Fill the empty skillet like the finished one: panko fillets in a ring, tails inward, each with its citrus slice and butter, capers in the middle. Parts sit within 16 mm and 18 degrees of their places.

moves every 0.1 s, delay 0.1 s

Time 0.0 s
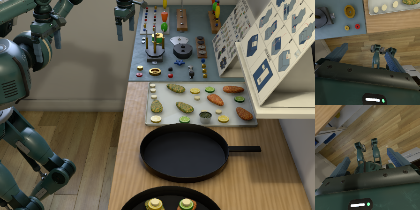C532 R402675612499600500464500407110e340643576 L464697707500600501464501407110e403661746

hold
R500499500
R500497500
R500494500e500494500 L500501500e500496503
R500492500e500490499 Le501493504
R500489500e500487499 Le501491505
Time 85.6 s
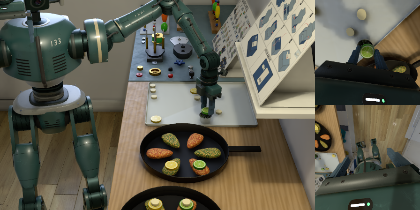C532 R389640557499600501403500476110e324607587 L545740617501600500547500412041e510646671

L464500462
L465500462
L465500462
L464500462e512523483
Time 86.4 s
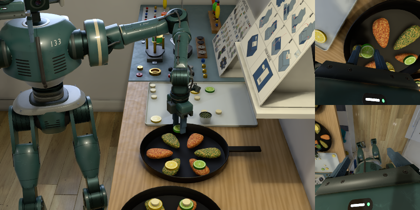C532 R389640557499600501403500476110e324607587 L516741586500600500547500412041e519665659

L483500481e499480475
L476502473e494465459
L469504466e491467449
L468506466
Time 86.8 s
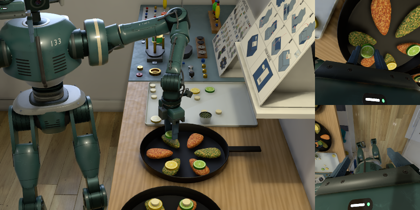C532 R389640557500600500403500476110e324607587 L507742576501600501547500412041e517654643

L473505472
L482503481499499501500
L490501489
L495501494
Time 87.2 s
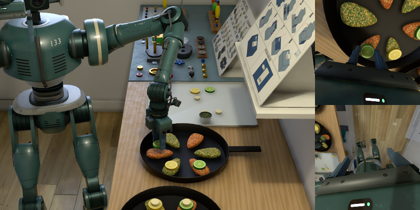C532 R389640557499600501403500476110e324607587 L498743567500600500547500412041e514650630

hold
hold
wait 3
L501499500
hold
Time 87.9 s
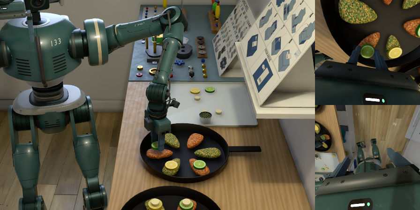C532 R389640557500600501403500476110e324607587 L498743566500600500547500412041e514650629

hold
hold
L501504500
L501507500
L500510500
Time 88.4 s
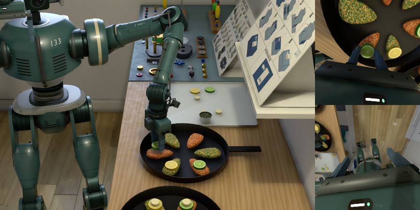C532 R389640557500600501403500476110e324607587 L498744566500600500547500412041e514650629

L500510500
L500508501
L500505500500500500513
hold
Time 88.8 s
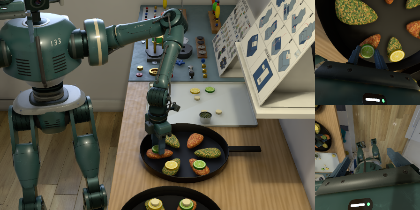C532 R389640557500600501403500476110e324607587 L498748567500600500547500412041e514651628

hold
hold
hold
L500496501
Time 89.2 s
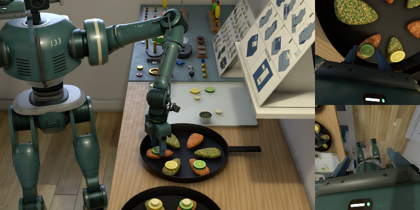C532 R389640557500600501403500476110e324607587 L498748567500600500547500412054e514651627

L500491502
L503487506
L507485513
L513487524
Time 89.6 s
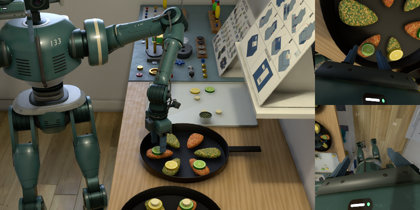C532 R389640557500600501403500476110e324607587 L499744568500600500547500412054e514650630

L516491531
L514496528
L511499521
L509500517
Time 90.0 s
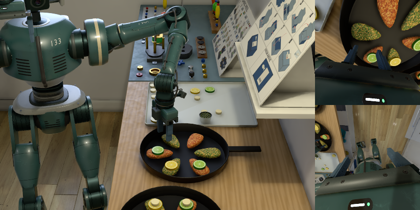C532 R389640557500600501403500476110e324607587 L505741580500600499547500412054e518657649

L508500517e504527525
L508500517e503528525
L508501517500500500503e499511521
L509500519e494482514
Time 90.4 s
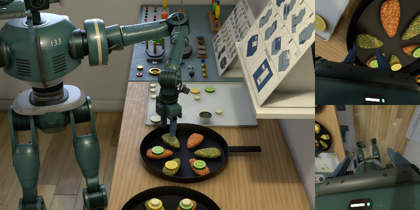C532 R389640557500600501403500476110e324607587 L509741587500600499547500412056e519665659

L512500523e490464512
L514499525e489466512
L515500530e486469516
L519501538
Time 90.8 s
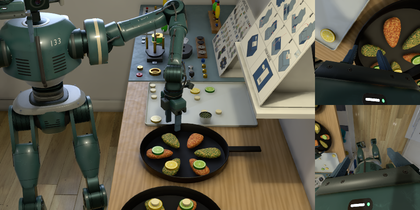C532 R389640557500600501403500476110e324607587 L514741598500600499547500412057e514652665

L523500545
L524500547
L524501547
L524501546
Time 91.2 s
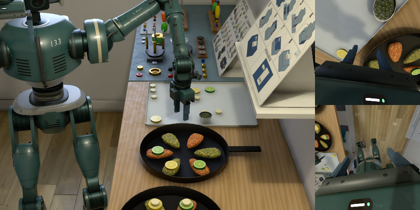C532 R389640557500600501403500476110e324607587 L524741617500600499547499412057e506640674

L524500546
L523501547
L523501546
L524501546
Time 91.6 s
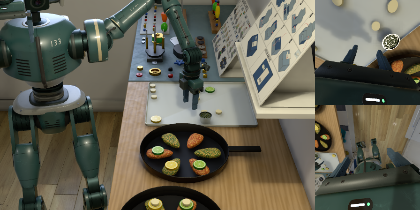C532 R389640557500600501403500476110e324607587 L533741637500600499548499412057e499637683

L524501546
L523502546
L523503546
L524504546
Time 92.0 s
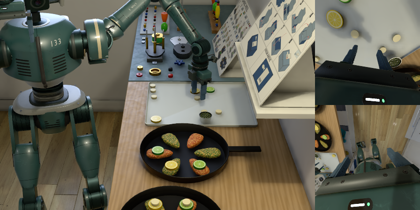C532 R389640557500600501403500476110e324607587 L543742656500600499548500412057e496639690

L524506546
L523508546
L521508541
L518507535501501499500
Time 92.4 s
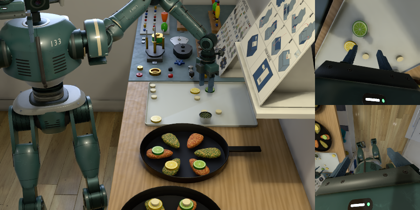C532 R389640557500600501403500476110e324607587 L553744675499600499548500412057e495646695

L514505526
L509503516
L505502509
hold
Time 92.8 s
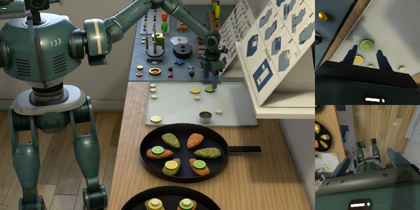C532 R389640557500600501403500476110e324607587 L557746683500600500547500412057e496649696

hold
hold
hold
L500505500
L501511500
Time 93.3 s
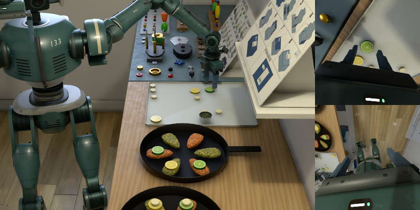C532 R389640557500600501403500476110e324607587 L557746683500600500547500412057e496649696

L501514500
L500514501500500500497
L500511500
L500507500500500500497
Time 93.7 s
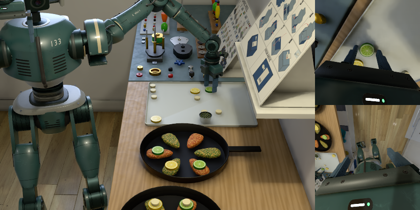C532 R389640557500600501403500476110e324607587 L557752684500600500547500412054e498652696

L500504500
hold
L500500500
L500500500500500500497
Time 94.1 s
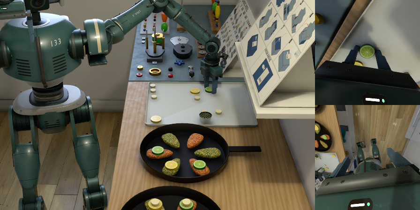C532 R389640557500600501403500476110e324607587 L557753684500600500547500412051e499653695

hold
L500500500500500500497
hold
L500500500500500500497
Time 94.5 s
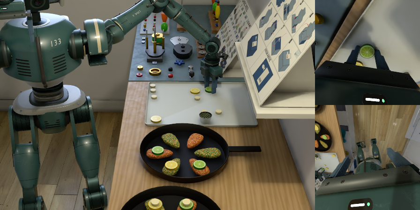C532 R389640557500600501403500476110e324607587 L557753684500600500547500412045e499653695

hold
L500500500500500500497
hold
L500498500
L500494499
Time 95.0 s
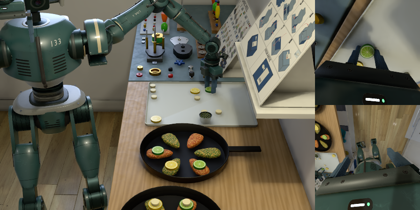C532 R389640557500600501403500476110e324607587 L557753684500600500547500412041e498653695

L499488496500500500497
L498483491500500500496
L495483483500500500508
L493486471
